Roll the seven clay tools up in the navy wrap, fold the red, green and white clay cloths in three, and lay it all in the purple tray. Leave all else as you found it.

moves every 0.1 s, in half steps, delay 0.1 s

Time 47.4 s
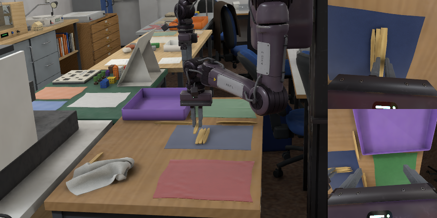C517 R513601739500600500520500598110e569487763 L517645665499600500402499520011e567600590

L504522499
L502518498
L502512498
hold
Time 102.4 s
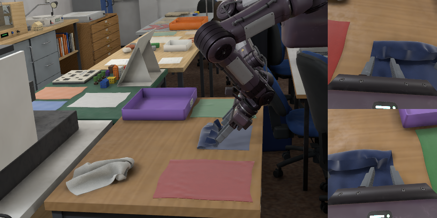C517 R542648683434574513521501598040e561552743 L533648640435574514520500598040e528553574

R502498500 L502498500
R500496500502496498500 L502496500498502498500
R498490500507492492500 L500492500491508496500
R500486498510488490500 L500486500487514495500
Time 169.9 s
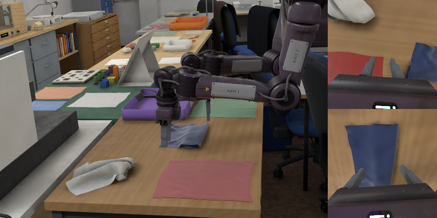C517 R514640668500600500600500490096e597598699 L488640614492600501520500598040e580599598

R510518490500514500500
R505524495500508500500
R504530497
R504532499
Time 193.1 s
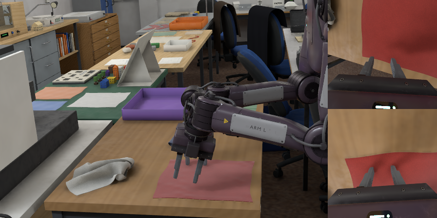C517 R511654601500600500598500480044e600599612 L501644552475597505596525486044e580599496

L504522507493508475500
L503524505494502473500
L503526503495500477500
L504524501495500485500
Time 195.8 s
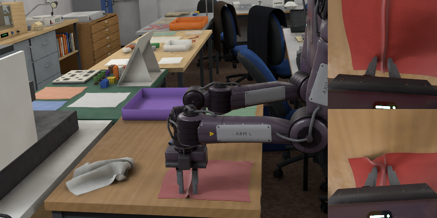C517 R512654600500600500598500480023e602599612 L503654553500600500598500480024e575598513

R508504498500500500496 L506502499500500500496
R510504500 L508502498
R508504500500500498496 L508502498500500500496
R508504500 L508502498
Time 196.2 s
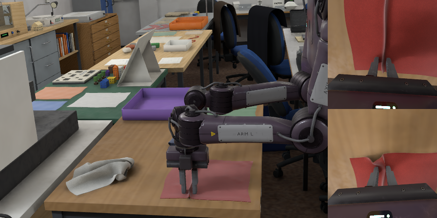C517 R513654600500600500598500480015e602600612 L504654553500600500598500480016e576598513

R508504500500500500496 L506502499500500500496
R510504500 L508502498
R508504500502500500497 L508502498500500500497
R508504498 L508502498
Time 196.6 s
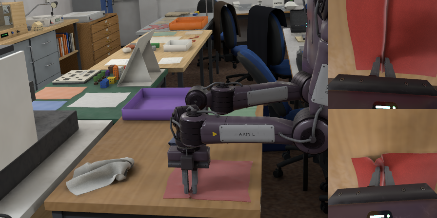C517 R514654600500600500598500480008e603600613 L504654553499600500598500480008e577599513

R508504498500500498497 L506502499500500500497
R508504500 L507502496
R508504500500500500500 L507502496
R510504500 L508502498
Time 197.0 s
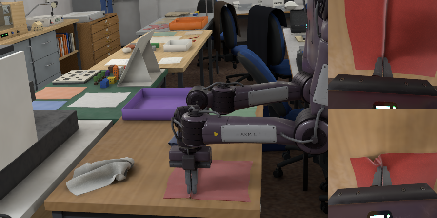C517 R515654600500600500598500480002e603600613 L505654553499600500598501480002e578599513

L508502498
hold
hold
hold
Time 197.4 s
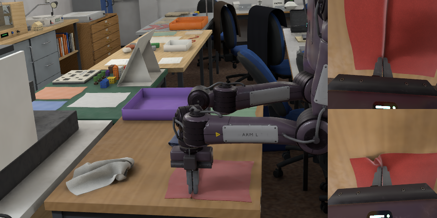C517 R516654600500600500598500480002e604600613 L506654553499600500598501480002e579599513

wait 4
Re487498499
hold
Re481496498
hold
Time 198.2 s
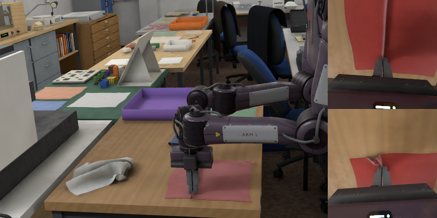C517 R516654600499600500598500480002e602600613 L506654553499600500598501480002e579599513

Re479496496
R506502499
R506500499 L504498499
R506492501500500502500 L508490498500500502500
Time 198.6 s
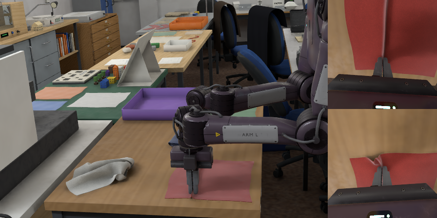C517 R516654600500600500598500480002e600599613 L506654553499600500598501480002e579599513

R508480500501500506500 L508480498501500506500
R512468497502500508500 L510468498502500508500
R514462499502500510500 L516460497502500510500
R518460498503500512500 L520458496503500512500
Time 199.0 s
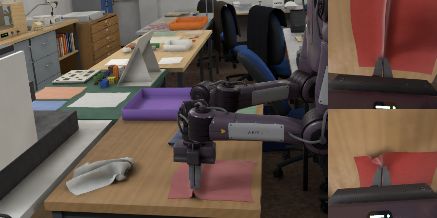C517 R518649599495600501598505480002e602600617 L508649552495600501598505480002e582599514

R523464495503500514500 L523464495503500512500
R529468494503500514500 L527468494503500514500
R533470493503500514500 L533470493503500516500
R535472492503500516500 L535474490502500518500
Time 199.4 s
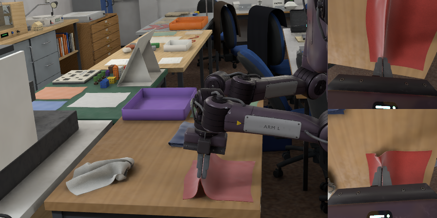C517 R523642598485599503597516480002e607599626 L513641551485599503597516480002e591600512

R535476492504502520500 L535478490502500518500
R535484492504500520500 L531482493504500520500e495496411
R531492493504500520500 L528488496506500519500e461486384
R527498494504500520500 L524494497506502519500e421466359
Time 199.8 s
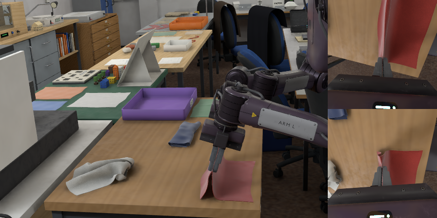C517 R531637597469595506593532481002e616597637 L521636550468595506593532481002e592599489

R523500493506500517500 L523498501504502518500
R521500493505500515500 L520502500503502516500
R518500498503500514500e525498503 L520504498505500513500
R520502498503500514500 L520504496505500513500
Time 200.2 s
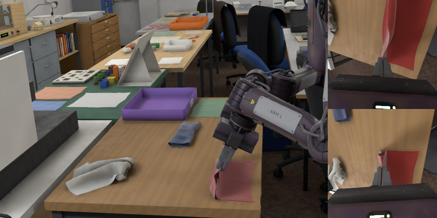C517 R535637596458590509589543482002e619595642 L525636550458590509588543481002e575589467

R522500495503500514500 L521504493505500513500
R518502496503500514500 L518504498504500511500
R514504499503500512500 L514506497502500510500
R514504499503500512500 L515506495502500510500
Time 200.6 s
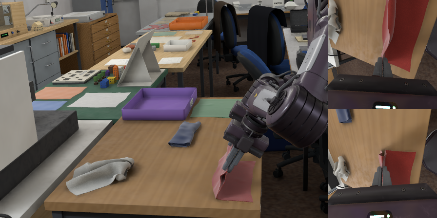C517 R539638595449585511583552483002e627594643 L529637549448585511583553483002e548567458

R514504497503500512500 L518506498504500509500
R514504497503500512500 L517506492503500512500
R518508496503500516500 L521512491501500514500
R522512497505500522500 L520516490502500518500
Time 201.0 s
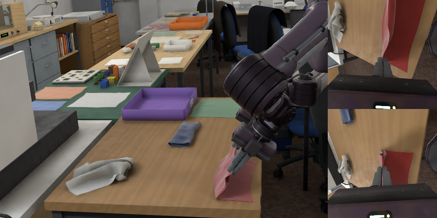C517 R542640594440579513578561484002e631592644 L533639548441579513578561485002e530553470

R524516497505500523500 L520518488501500522500
R526520497503500524500e535488501 L522522487502500526500e465496624
R527522494503500526500e536490496 L527526490503500526500e493530600
R525522495504500520500 L527524494504500520500e509544561
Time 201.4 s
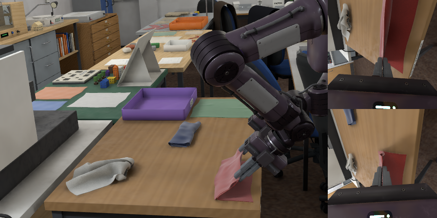C517 R547644594427567515565575486002e639590644 L537644546427566516565575486002e521550497

R522524495503500512500 L523524495503500512500e515544534
R513522495501500506500 L517522494e513532514
R509518496 L511518496e509522506
R508512498 L508512498e506514501
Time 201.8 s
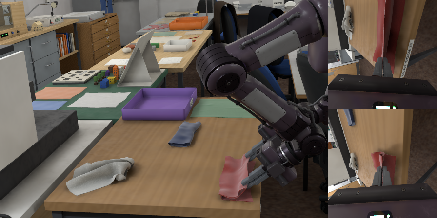C517 R550649593423562516561578487002e640590644 L540649545423562516561578487002e523558502

L506506499e505510497
R504502499 Le503506497
hold
hold
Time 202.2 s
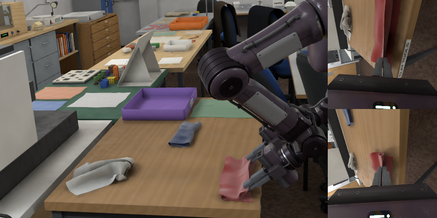C517 R551650593423562516561578487002e640589644 L541649545424562516561578487002e524559502

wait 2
R502498500501500504500 L502500500500498502500
R502498500501500506500 L502500500501500506500
R504500499503500512500 L504500499503500512500
R504502499504500518505 L504502499504500518505e516530515
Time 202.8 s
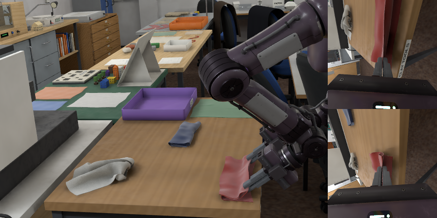C517 R551650593421560516558580488002e640589643 L541650545422560517559580488002e525561504

R504502499504500520500 L504504499504500520500
R504500499504500518506e509502486 L506502499504500520506e521534510
R504500499503500512500 L506500499503500514500
R504500499502500508504 L504498499501500506504
